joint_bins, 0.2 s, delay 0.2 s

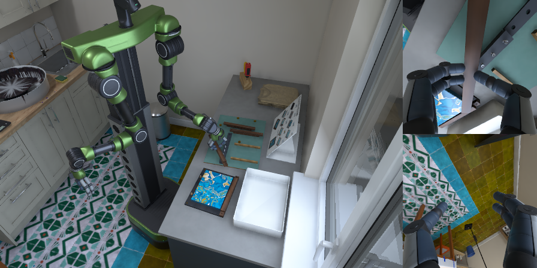R joints 100 -20 125 -20 -95 -100, 43 -495 196, 32 -13 -94, 95 0 32, 84, tips 0 -51 146, 12 50 147, -12 50 147. L joints -5 -19 107 -37 -71 -112, 377 256 103, 0 1 -100, 56 83 1, 14, tips 0 15 129, 12 -16 131, -12 -16 131. Torso joints 799. Base. Camera 1147 -840 1443, -47 57 -67, 79 61 -3

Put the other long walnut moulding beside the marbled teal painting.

128 128 128 128 128 128 170 128 128 128 128 128 128 128 128 128 98 135 123 126 120 134 0 128 128 128 128 128 128 128 128 128 128 128 128 128
